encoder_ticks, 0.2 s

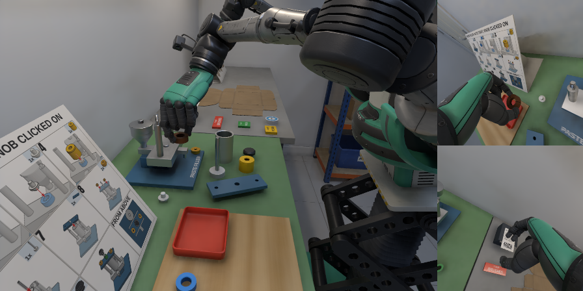R joints 122 51 -84 96 -102 85 -133, 590 -213 271, 0 0 -100, 100 -5 0, 42, tips 15 18 124, 24 75 125, 6 76 125, -10 40 66, -22 39 59. L joints 136 37 -114 101 84 -102 119, 545 203 186, 1 0 -100, -44 -90 0, 17, tips 15 -25 124, 15 -68 125, 6 -45 63, -10 -43 56, -22 -42 51. Torso joints 181. Base. Camera 358 685 422, 19 -87 -46, -98 -22 2
3439,2633,1090,3144,882,3018,538,42,15,18,124,24,75,125,6,76,125,-10,40,66,-22,39,59,3600,2468,749,3195,3002,889,3398,17,15,-25,124,15,-68,125,6,-45,63,-10,-43,56,-22,-42,51,181,0,0,2048

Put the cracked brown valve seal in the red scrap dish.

3441,2633,1091,3144,882,3019,538,42,15,18,124,24,76,125,6,76,125,-10,41,66,-21,39,59,3628,2579,702,3313,2970,902,3409,1,17,-41,120,17,-53,120,6,-45,63,-10,-44,55,-21,-41,51,180,0,0,2048
